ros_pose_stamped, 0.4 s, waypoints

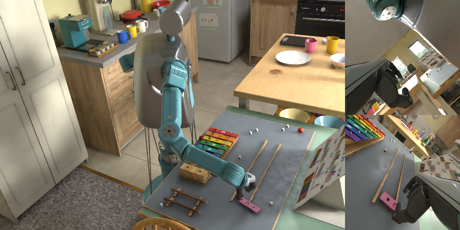R 291 -628 64, 0 0 -100, 77 64 0, 20, tips 17 22 106, 17 71 107, 6 44 74. L 159 321 182, 59 -49 -64, -49 41 -76, 19, tips 16 -23 106, 17 -71 108, 7 -44 74. Base. Camera 46 -1584 1098, -1 84 -54, 99 -5 -9
right_pose: {position: {x: 0.2906, y: -0.6278, z: 0.0645}, orientation: {x: -0.423, y: -0.906, z: 0.000, w: 0.000}}
right_gripper: {position: 0.0201}
right_thumb: {thumb_x: 0.0169, thumb_y: 0.0223, thumb_z: 0.1059}
right_index: {index_x: 0.0168, index_y: 0.0711, index_z: 0.1075}
right_middle: {middle_x: 0.0065, middle_y: 0.0437, middle_z: 0.0739}
left_pose: {position: {x: 0.1587, y: 0.3211, z: 0.1817}, orientation: {x: -0.384, y: 0.821, z: -0.382, w: 0.180}}
left_gripper: {position: 0.0193}
left_thumb: {thumb_x: 0.0164, thumb_y: -0.0230, thumb_z: 0.1062}
left_index: {index_x: 0.0169, index_y: -0.0707, index_z: 0.1076}
left_middle: {middle_x: 0.0065, middle_y: -0.0438, middle_z: 0.0740}
base: {forward: 0.0000, left: 0.0000, turn_left: 0.000}

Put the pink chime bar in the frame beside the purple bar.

right_pose: {position: {x: 0.2911, y: -0.6278, z: 0.0147}, orientation: {x: -0.423, y: -0.906, z: 0.001, w: 0.000}}
right_gripper: {position: 0.0203}
right_thumb: {thumb_x: 0.0168, thumb_y: 0.0223, thumb_z: 0.1059}
right_index: {index_x: 0.0165, index_y: 0.0712, index_z: 0.1073}
right_middle: {middle_x: 0.0065, middle_y: 0.0437, middle_z: 0.0740}
left_pose: {position: {x: 0.1588, y: 0.3212, z: 0.1817}, orientation: {x: -0.384, y: 0.821, z: -0.382, w: 0.180}}
left_gripper: {position: 0.0196}
left_thumb: {thumb_x: 0.0163, thumb_y: -0.0231, thumb_z: 0.1061}
left_index: {index_x: 0.0168, index_y: -0.0707, index_z: 0.1075}
left_middle: {middle_x: 0.0065, middle_y: -0.0437, middle_z: 0.0735}
base: {forward: 0.0001, left: 0.0003, turn_left: 0.000}
